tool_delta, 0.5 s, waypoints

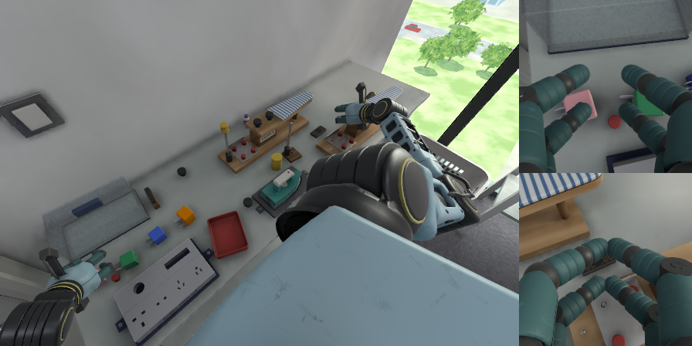R 296 514 682, -26 57 78, 95 -1 32, 0, tips 19 -5 130, 19 9 130, -19 6 130, -19 -7 130. L -411 570 165, -36 71 61, 86 0 51, 24, tips 19 20 131, 19 -20 131, -19 -20 131, -19 20 131. Base. Head -57 52. Camera 1470, 0 79 62, 100 0 0

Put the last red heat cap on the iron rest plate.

R500500499t500501499i500497498m500497499r500503499 L464512524506498495501i500500500m500500500r500500500 B500500500
